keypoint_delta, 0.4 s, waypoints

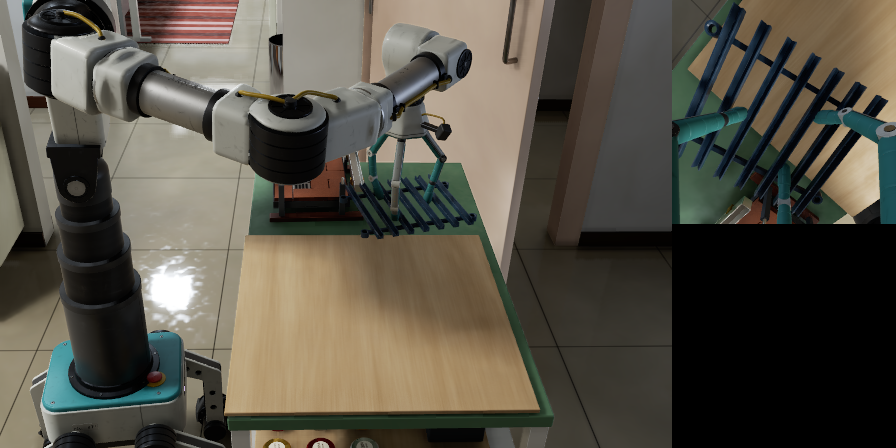R 132 718 1217, 1 100 0, -96 1 -30, 81, tips 0 -53 199, 38 22 199, -38 22 199. Camera 840, 1 53 85, 100 -2 0

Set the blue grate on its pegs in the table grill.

R417481607453502538547500458t500525498i487481497m514481497
